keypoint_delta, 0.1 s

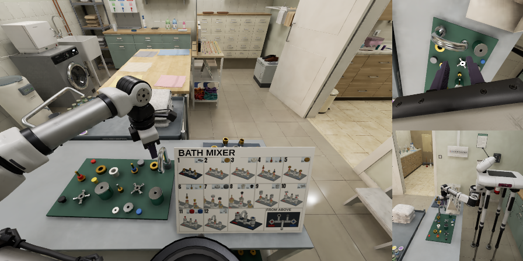R -152 400 348, 0 100 1, 48 1 -88, 35. Base. Camera 1461, 0 66 75, 100 0 0

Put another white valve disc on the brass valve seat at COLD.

R448493458500500499500499499 B500500500
